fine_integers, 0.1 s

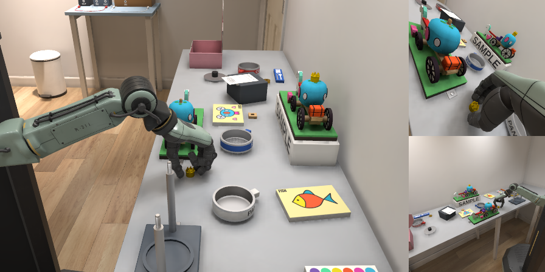R 282 355 21, 0 0 -100, 41 91 0, 32, tips 19 30 149, 30 81 151, 8 82 150, -13 48 79. Base. Camera 802 -231 558, -55 68 -49, 78 63 0
28209,35539,2100,-6609,-30704,10,3219,1922,3034,14869,3042,8147,15050,812,8179,14965,-1334,4848,7930,0,0,0

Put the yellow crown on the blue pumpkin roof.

28233,35559,2083,-6612,-30692,16,2637,1922,3435,14869,3042,7547,14950,812,7879,14965,-1333,4827,7873,-6,0,-5
